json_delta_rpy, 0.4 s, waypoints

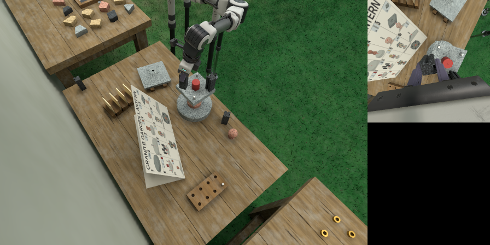R 751 209 326, 1 -22 -98, -100 -2 -1, 32. Base. Camera 1306 448 1042, -42 -18 -89, -40 92 0

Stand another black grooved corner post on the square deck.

{"arm": {"position": {"x": 5.0, "y": 31.3, "z": 10.2}, "rotation": {"roll": 0.4, "pitch": 0.1, "yaw": -18.3}, "grip": 0.00}}
